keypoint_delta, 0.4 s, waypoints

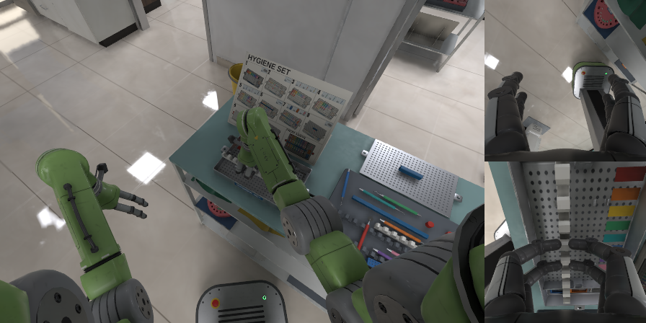R 31 732 434, 1 100 1, 54 -1 84, 9, tips 18 -12 129, 18 12 130, -18 12 130, -18 -13 130. L -367 659 244, 0 100 0, 100 0 10, 126, tips 18 74 147, 18 -74 147, -18 -74 147, -18 74 147. Base. Head -6 57. Camera 1646, 0 84 54, 100 0 0

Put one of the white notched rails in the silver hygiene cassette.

R498514494507501509497500495t500514491i500478485m500478484r500522484 L500500500500500500500500500 B500500500
